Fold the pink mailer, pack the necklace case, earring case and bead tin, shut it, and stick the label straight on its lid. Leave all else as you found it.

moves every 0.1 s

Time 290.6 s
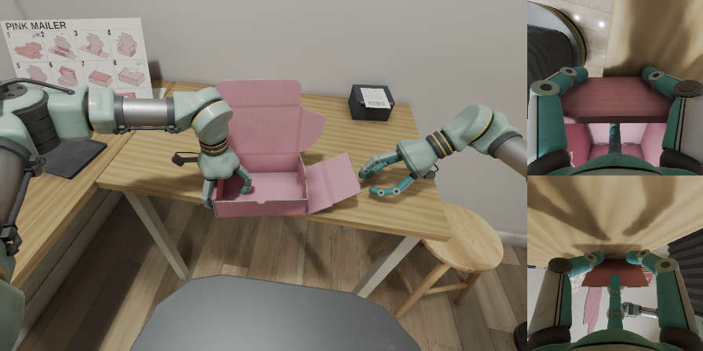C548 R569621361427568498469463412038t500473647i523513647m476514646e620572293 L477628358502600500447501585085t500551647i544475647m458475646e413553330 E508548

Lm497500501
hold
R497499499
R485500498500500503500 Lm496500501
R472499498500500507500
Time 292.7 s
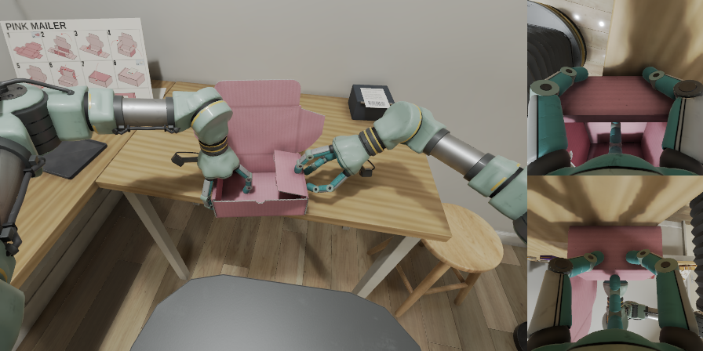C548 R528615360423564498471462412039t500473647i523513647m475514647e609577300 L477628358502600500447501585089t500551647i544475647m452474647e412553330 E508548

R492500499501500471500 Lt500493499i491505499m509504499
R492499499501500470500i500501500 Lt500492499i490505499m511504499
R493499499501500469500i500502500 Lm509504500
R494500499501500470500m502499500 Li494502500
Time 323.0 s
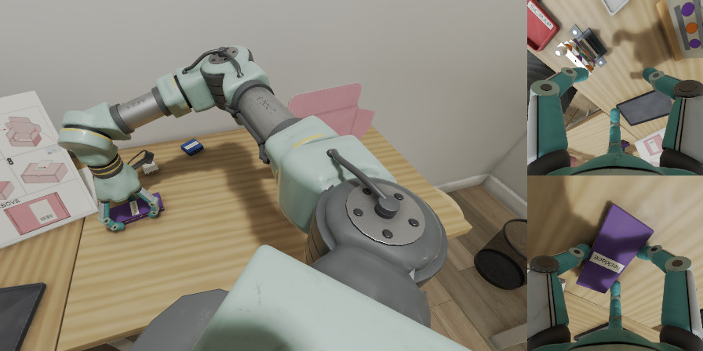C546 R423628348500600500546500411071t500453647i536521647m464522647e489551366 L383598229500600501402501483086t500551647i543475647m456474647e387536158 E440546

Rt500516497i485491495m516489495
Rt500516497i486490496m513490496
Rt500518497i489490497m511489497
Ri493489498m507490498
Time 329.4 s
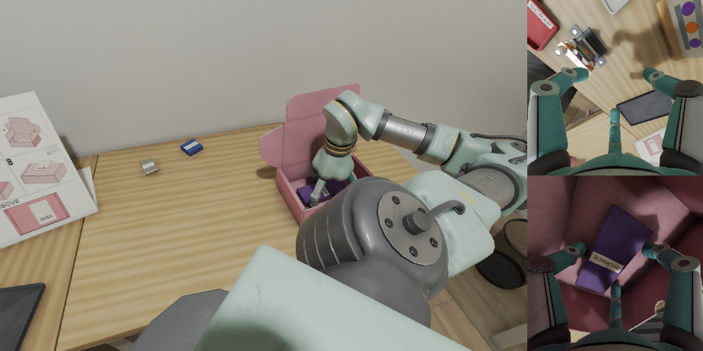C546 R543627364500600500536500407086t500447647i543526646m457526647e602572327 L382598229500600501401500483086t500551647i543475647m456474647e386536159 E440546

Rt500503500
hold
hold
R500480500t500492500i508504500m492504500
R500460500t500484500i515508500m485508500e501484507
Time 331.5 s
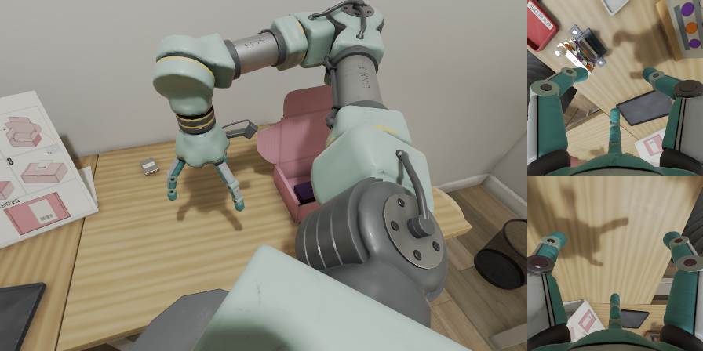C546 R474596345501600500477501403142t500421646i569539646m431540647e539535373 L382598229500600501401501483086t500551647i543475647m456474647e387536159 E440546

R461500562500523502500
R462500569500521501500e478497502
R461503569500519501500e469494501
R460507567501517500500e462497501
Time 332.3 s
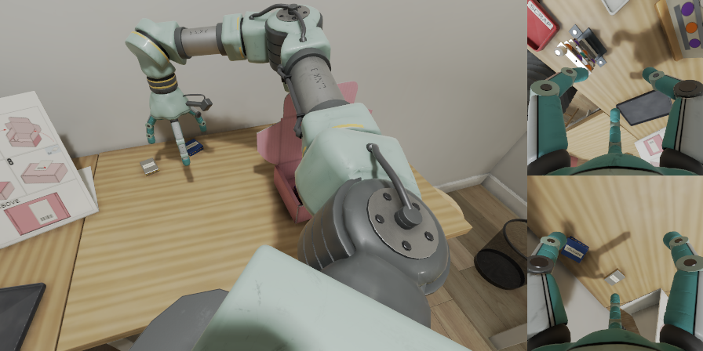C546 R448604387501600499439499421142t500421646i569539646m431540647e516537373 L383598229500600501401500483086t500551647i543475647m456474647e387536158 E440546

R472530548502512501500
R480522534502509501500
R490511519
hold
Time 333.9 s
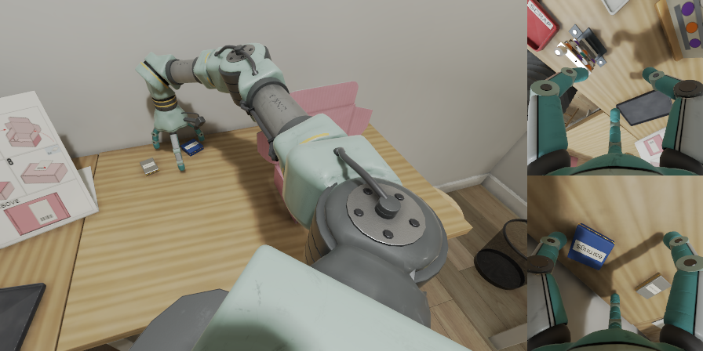C546 R438627406500600500430500428142t500421646i569539647m431540647e497551369 L383598229500600501401500483086t500551647i543475647m456474647e387536158 E440546

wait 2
R501499498
hold
Rt500505500i496498500m503498500
Ri495498500m504498500
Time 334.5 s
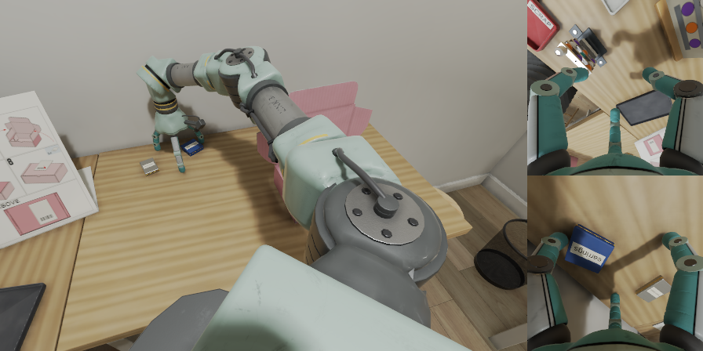C546 R438628406500600500430500428137t500424646i566538647m433538647e496552369 L383598229500600501402500483086t500551647i543475647m456474647e387536158 E440546

Rt500505500i496498500m504498500
Rt500503500i496498500m503498500
Rt500503500i496498500m503498500
Rt500502500i496498500m503498500
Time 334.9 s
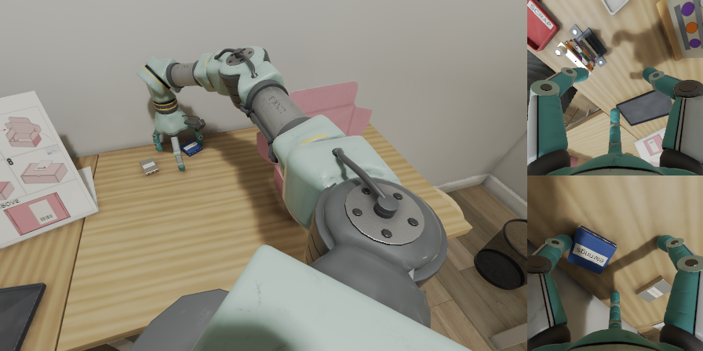C546 R438628406500600500430500428127t500428646i561536647m437536647e497552369 L383598229500600501402500483086t500551647i543475647m456474647e387536158 E440546

Rt500503500i496498500m503498500
Rt500503500i496498500m503498499
Rt500503500i496497500m503498499
Rt500503500i496497500m504498500
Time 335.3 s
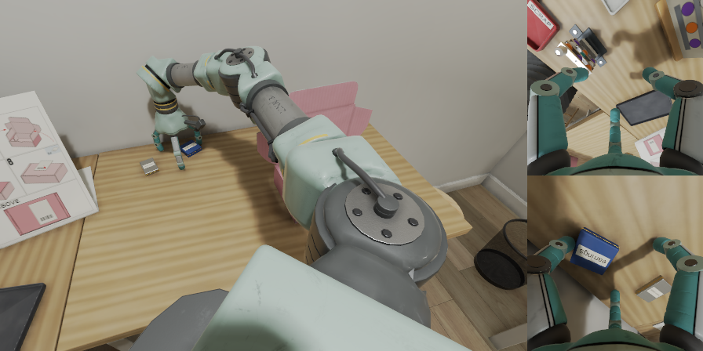C546 R438628406500600500430500428117t500432646i556532647m442533646e497552369 L383598229500600501402500483086t500551647i543475647m456474647e387536158 E440546

Rt500503500i496497500m505497500
Rt500503500i496498500m505497500
Rt500503500i496498500m504498500
Rt500504500i496498500m505497500
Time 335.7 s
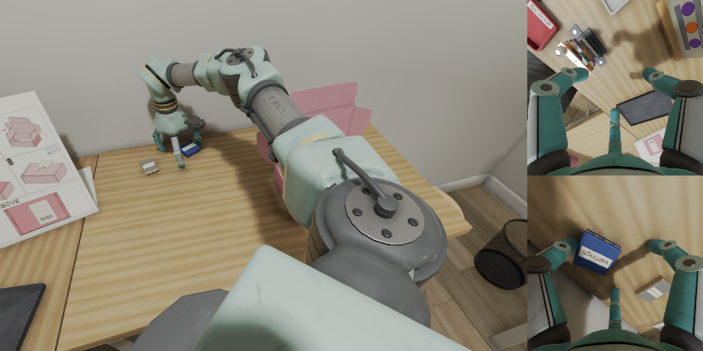C546 R438628406500600500430500428107t500436646i551530647m447530646e497552369 L383598229500600501401500483086t500551647i543475647m456474647e387536158 E440546

Rt500504500i496498500m505497500
Rt500504500i496498500m505497500
Rt500504500i496497500m505497500
Rt500504500i496497500m505497500
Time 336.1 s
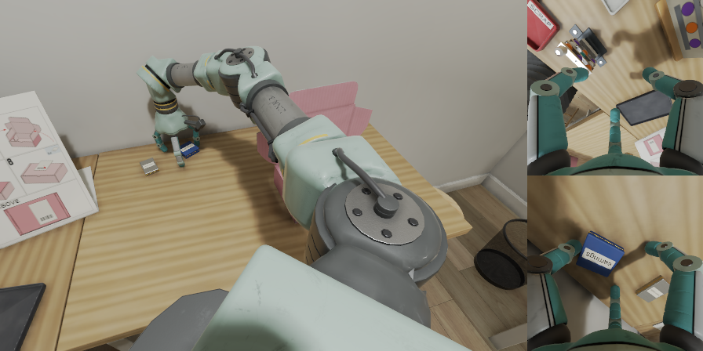C546 R438628406500600500430500428096t500441646i547527647m453527646e497552369 L383598229500600501401500483086t500551647i543475647m456474647e387536158 E440546

Rt500504500i496497500m505497500
Rt500504500i495498500m505497500
Rt500504500i495498500m505498500
Rt500504500i495498500m504498500
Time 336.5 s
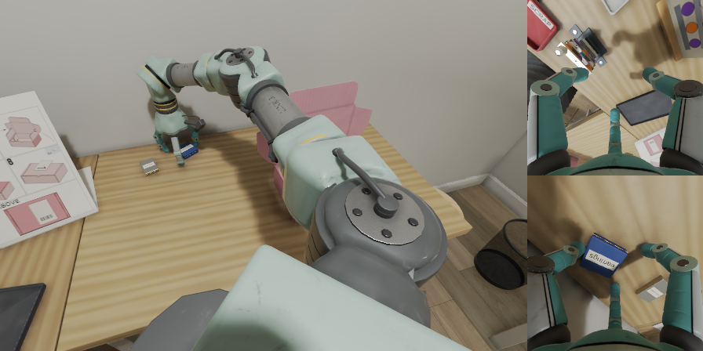C546 R438628406500600500430500428083t500446646i541524647m459524646e497552369 L383598229500600501402500483086t500551647i543475647m456474647e387536158 E440546

Rt500505500i496497500m504498500
Rt500505500i496497500m504497500
Rt500505500i496497500m504497500
Rt500505500i496498500m504497500
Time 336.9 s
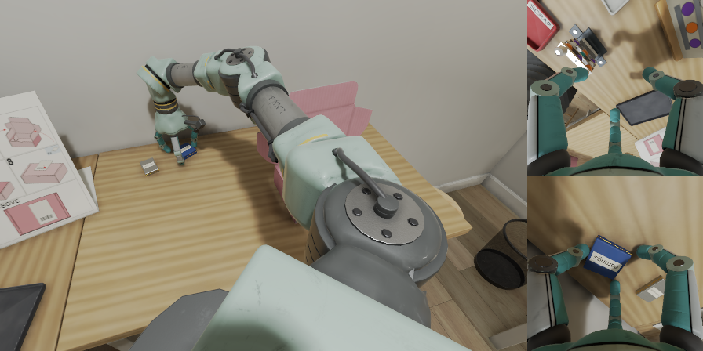C546 R438628406500600500430500428072t500452646i537521647m464521646e497552369 L383598229500600501402500483086t500551647i543475647m456474647e387536158 E440546

Rt500505500i496498500m504498500
Rt500505500i496498500m504498500
Rt500505500i496498500m504498500
Rt500505500i496498500m504498500
Rt500501500i499499500m501500500
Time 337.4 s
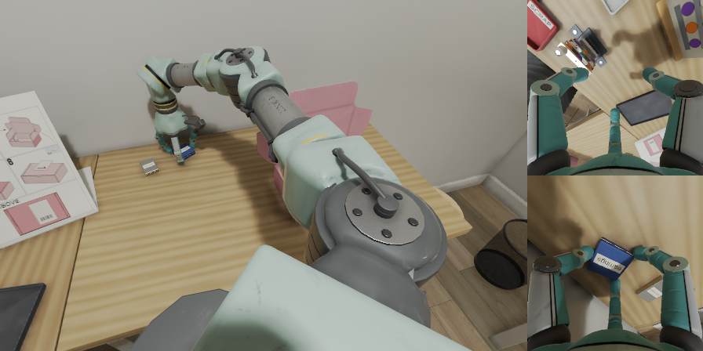C546 R438628406500600500430500428061t500458647i533519647m468519647e497552369 L383598229500600501402500483086t500551647i543475647m456474647e387536158 E440546

Rt500505499i493496498m507496498
Rt500510498i486492496m514492496
Rt500514497i482490494m517490494
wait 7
R501479499
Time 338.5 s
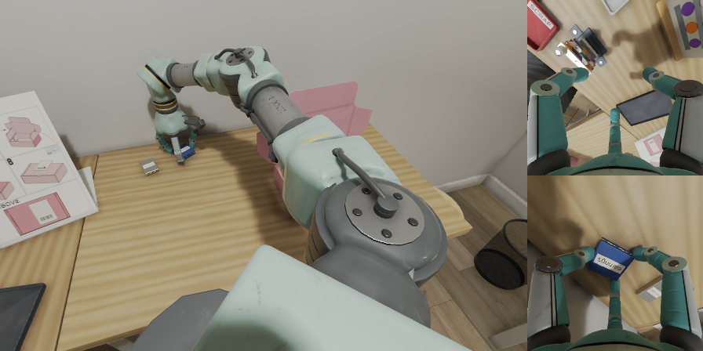C546 R438628406500600500430500428058t500460646i531518646m469517646e497552369 L383598229500600501402500483086t500551647i543475647m456474647e387536158 E440546

R501459499
R501443499
R503442497
R508447491
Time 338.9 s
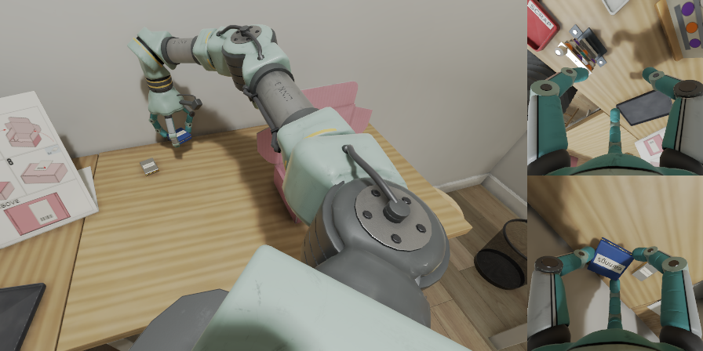C546 R438613406500600500430500428058t500460646i531518646m469517646e499544370 L383598229500600501401500483086t500551647i543475647m456474647e387536158 E440546

R514453483500502500500
R524463471500504500500
R534472461500505500500
R542481452500506500500
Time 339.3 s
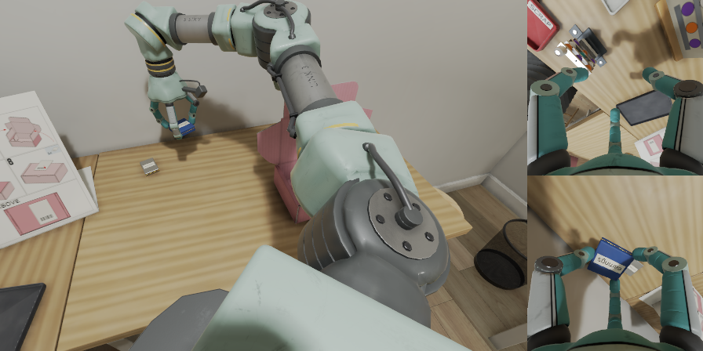C546 R447599396500600500427500432058t500460646i531518646m469517646e511535372 L383598229500600501401501483086t500551647i543475647m456474647e387536158 E440546

R546487448500506500500m516493495
R547491446500506500500
R547494445499507499500
R547496444499507499500
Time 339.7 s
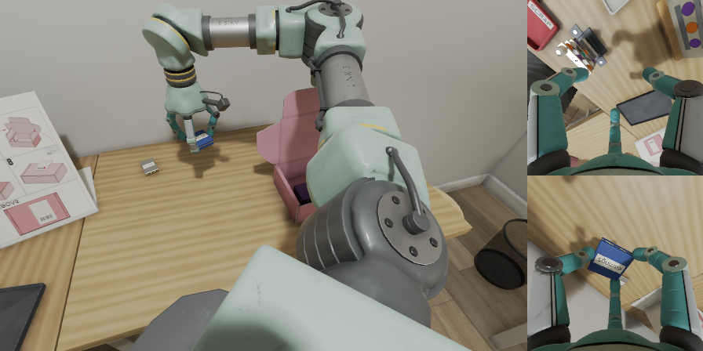C546 R461596380499600501423500436058t500460646i532518646m470518646e531536373 L382598229500600501402500483086t500551647i543475647m456474647e387536158 E440546

R548498444499507499500
R548499444499507500500e541508494
R548499445499507500500
R548499445499507500500
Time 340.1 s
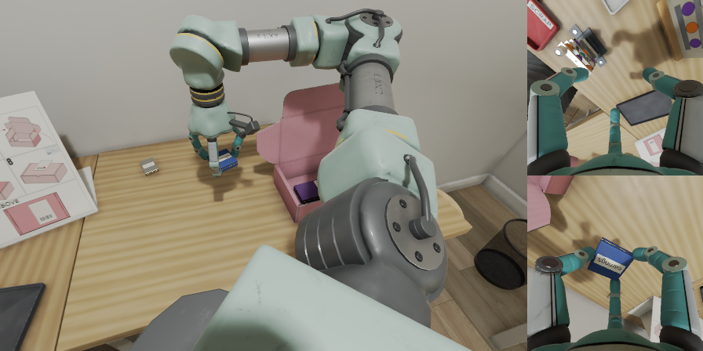C546 R479596359499600501417500444058t500460646i532518646m470518646e547539371 L382597229500600501402501483086t500551647i543475647m456474647e387536158 E440546

R550499451499508499500
R555499474499508499500
R561500500499509499500
R565503517499508500500
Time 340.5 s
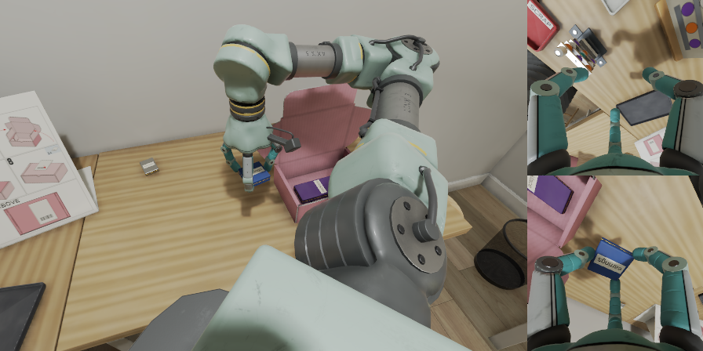C546 R498596352500600501412500453058t500460646i532518646m470518646e563547367 L382598229500600501401501483086t500551647i543475647m456474647e387536158 E440546

R567507522499507500500
R567514520500507499500
R565519518500507499500
R561521516500506499500
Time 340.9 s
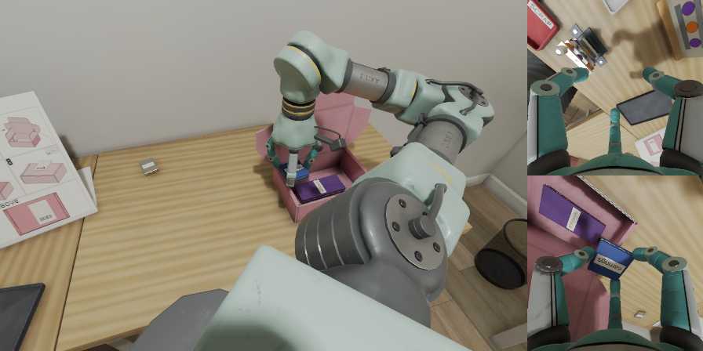C546 R517600358499600500409499459058t500460646i532518646m470518646e585561352 L382597229500600501402500483086t500551647i543475647m456474647e386536158 E440546

R553520513500505499500
R536513509
R518506504501502499500
hold
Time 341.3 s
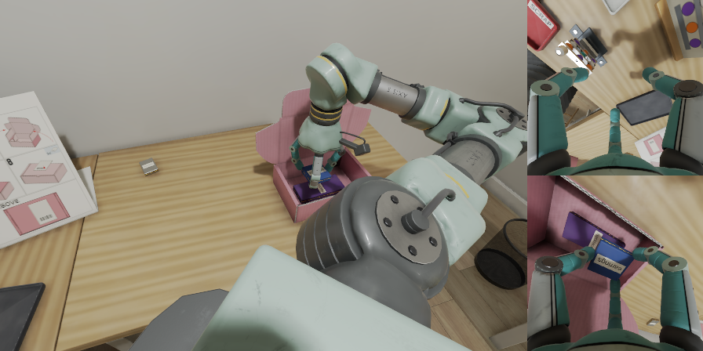C546 R532606362500600500407500464058t500460646i532518646m470518646e596564340 L382597229500600501402500483086t500551647i543475647m456474647e386536159 E440546

hold
hold
R497508503500501500500
R494519507500503500500
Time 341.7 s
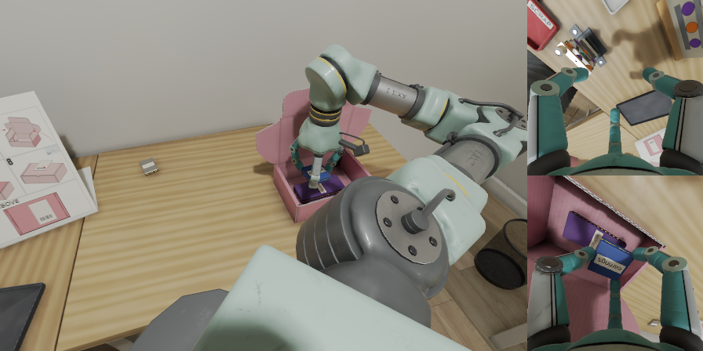C546 R532606362500600500407500464058t500460646i532518646m470518646e596564340 L382598229500600501401501483086t500551647i543475647m456474647e386536159 E440546

R494531507
R497536504
R500533501
R501526499
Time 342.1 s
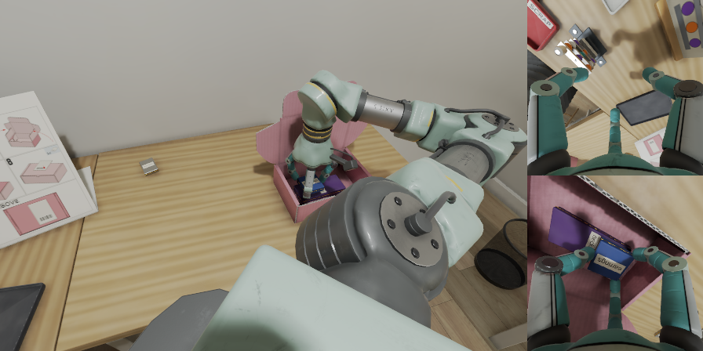C546 R530619365500600500406500466058t500460646i532518646m470518646e595568340 L382597229500600501401500483086t500551647i543475647m456474647e386536158 E440546

R500516498
R500509498
hold
hold
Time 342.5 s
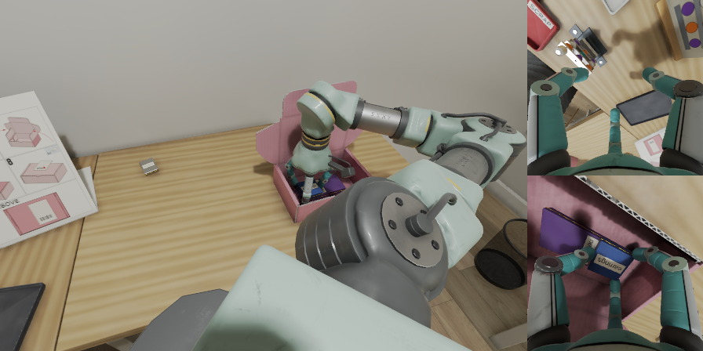C546 R530623364500600500406500467058t500460646i532518646m470518646e595569339 L382597229500600501402500483086t500551647i543475647m456474647e386536159 E440546

hold
Rt500509498i487494496m512494497
Rt500503499i495498499m504498499
Rt500499500i501500500m499500500
Rt500498500i502501500m498501500
Rt500498500
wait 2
Rt500502500
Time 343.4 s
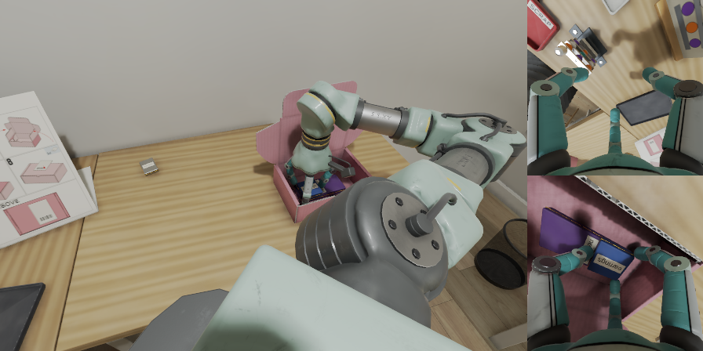C546 R530623364500600500406500466063t500458646i534519647m467519646e595569339 L382597229500600501401500483086t500551647i543475647m456474647e386536159 E440546

hold
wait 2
R498480499500499500500t500497500i505503500m495503500
R493464497500497500500m494504500
R477458491500490500500t500497500m495503500
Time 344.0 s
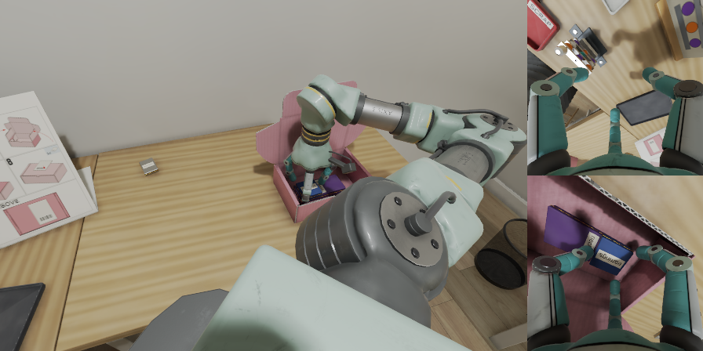C546 R529618364500600500406500465070t500456646i537521647m464521646e595567340 L382597229500600501401500483086t500551647i543475647m456474647e386536158 E440546

R459465484500482500500e467482538
R441475478500474500500
R431482474500471500500
R427488471500469500500
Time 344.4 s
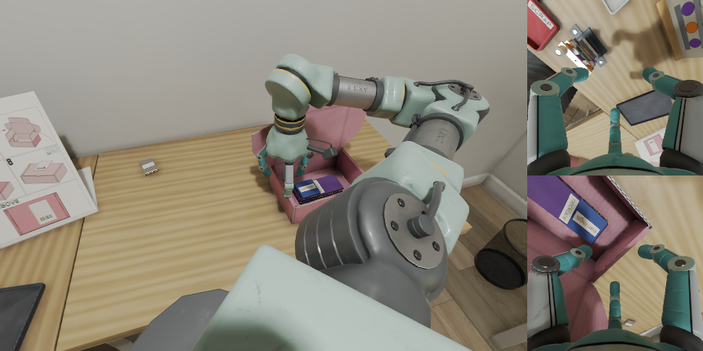C546 R512608358500600500418500442073t500455646i539522647m461522646e581559355 L382598229500600501401500483086t500551647i543475647m456474647e386536159 E440546

R426493471500469500500
R427496480500466501500
R427498494499463501500
R428499514499463501500e424466519
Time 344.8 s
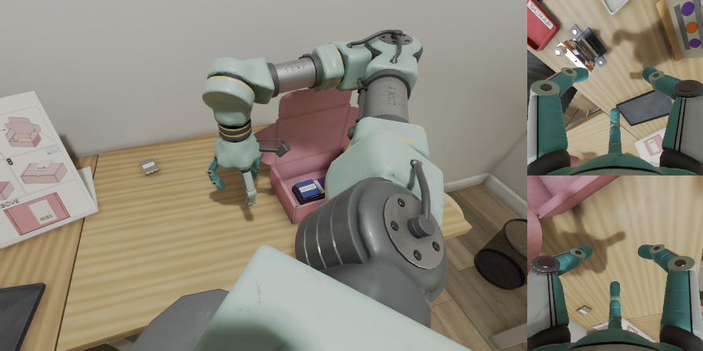C546 R487607351501600501447501415073t500455646i539522647m461522646e554544370 L382598229500600501401500483086t500551647i543475647m456474647e387536158 E440546

R429499530499465501500
R431499540500467501500
R433499543500468501500
R433499543500468501500
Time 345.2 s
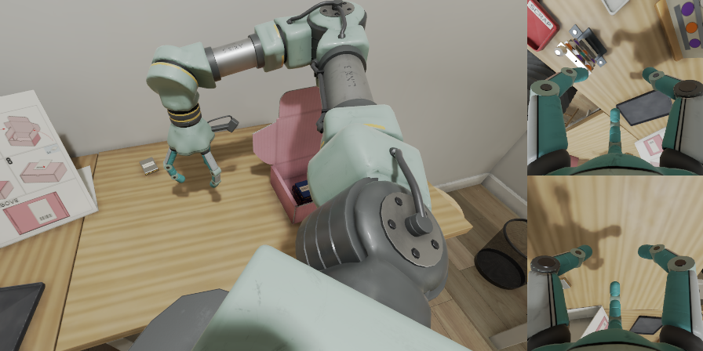C546 R462606363501600500486500401073t500455646i539522647m461522646e531535373 L382597229500600501401500483086t500551647i543475647m456474647e387536158 E440546

R433500543500468501500
R433503543500468501500
R434506543501469501500
R439510540501471501500
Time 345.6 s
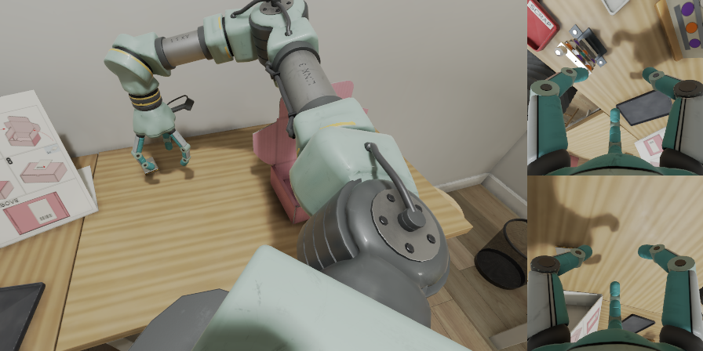C546 R439607378501600499524499403073t500455646i539522647m461522646e507534371 L383597229500600501402500483086t500551647i543475647m456474647e387536158 E440546

R443512537501473502500
R452512532501477502500
R462510525501482501500
R476506517501488501500
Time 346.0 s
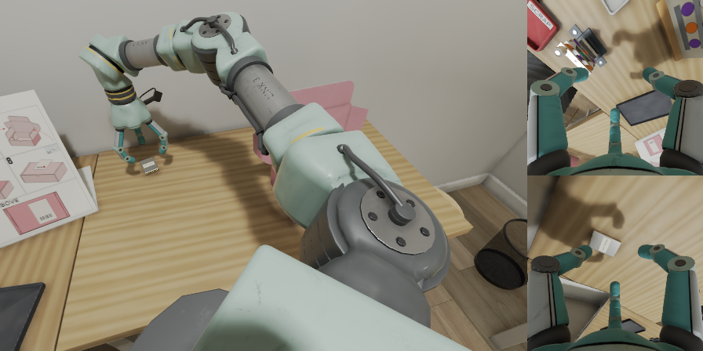C546 R421611389500600499551499414073t500455646i539522647m461522646e486539364 L383597229500600501402500483086t500551647i543475647m456474647e387536158 E440546

hold
R498500503
hold
R502499500500500500500
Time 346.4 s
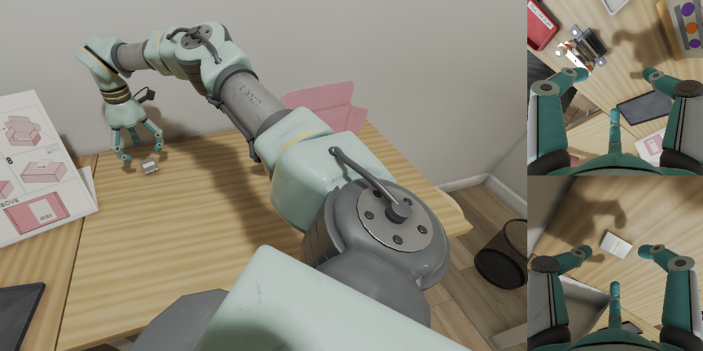C546 R417612391500600500555500417073t500455646i539522647m461522646e481541362 L383597229500600501402500483086t500551647i543475647m456474647e387536158 E440546

hold
hold
hold
R501512499
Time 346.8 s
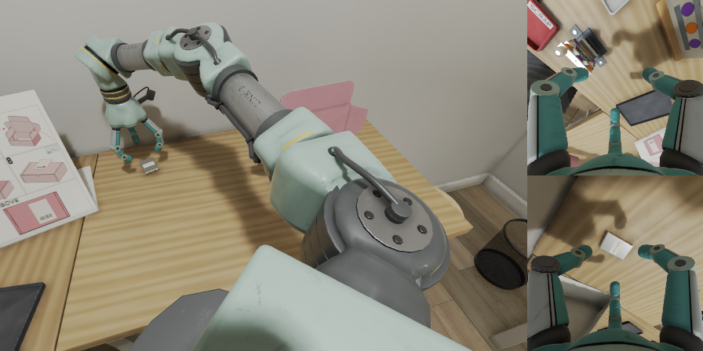C546 R417613392500600500555500417073t500455646i539522647m461522646e481541362 L383597229500600501402501483086t500551647i543475647m456474647e387536158 E440546

R501525500
R501533500
R501531501
R501525500
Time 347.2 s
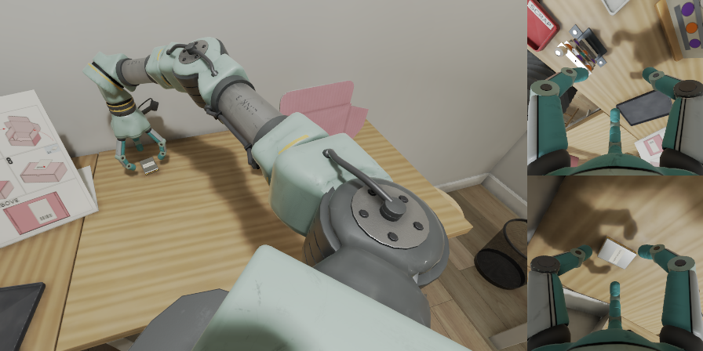C546 R417622392500600499555500417073t500455646i539522647m461522646e479547361 L383597229500600501402501483086t500551647i543475647m456474647e387536158 E440546

R502519499
R502511499
hold
hold
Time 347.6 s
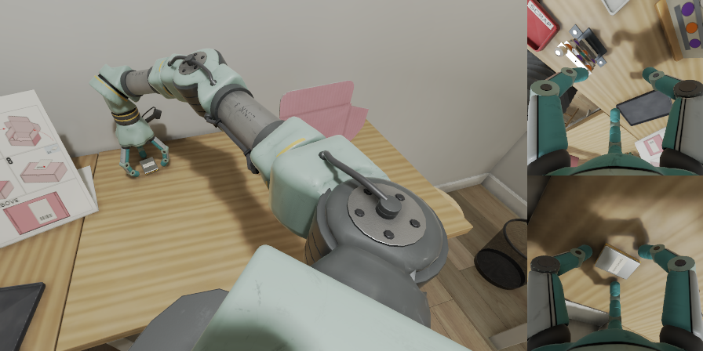C546 R417628392500600500555500417073t500455646i539522647m461522646e479551361 L383597229500600501401500483086t500551647i543475647m456474647e387536158 E440546

hold
Rt500504500i496498500m504498500
Rt500505500
Rt500505500i496498500m504498500
Rt500505500i496497500m504498500
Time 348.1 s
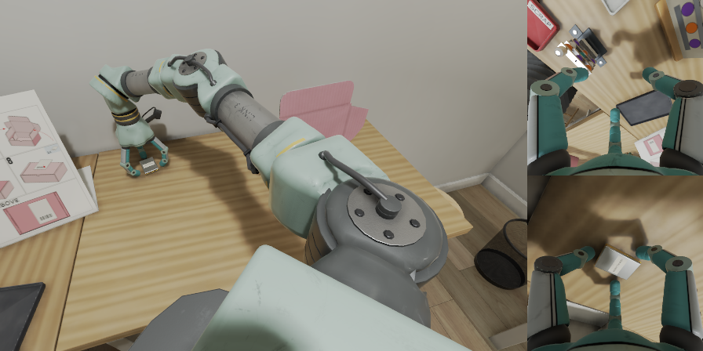C546 R417628392500600500555500417065t500460646i535521647m465520646e479551361 L383597229500600501402501483086t500551647i543475647m456474647e387536158 E440546

Rt500505500i496497500m504498500
Rt500505500i496497500m504498500
Rt500505500i496498500m504498500
Rt500505500i495498500m504498500
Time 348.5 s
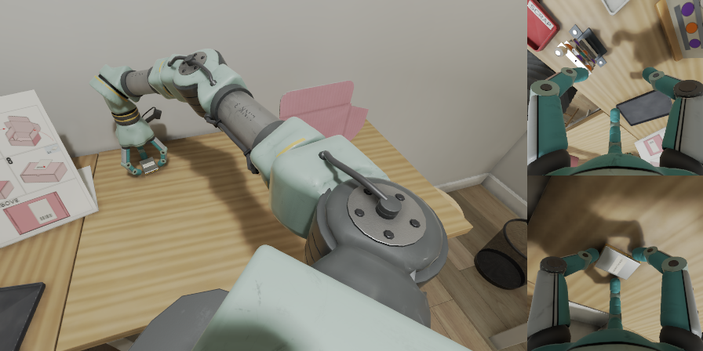C546 R417628392500600500555500417054t500466646i531517647m469518646e479551361 L383597229500600501402501483086t500551647i543475647m456474647e387536158 E440546

Rt500505500i496498500m504498500
Rt500505500i496498500m504498500
Rt500505500i496497500m504497500
Rt500505500i496497500m504497500
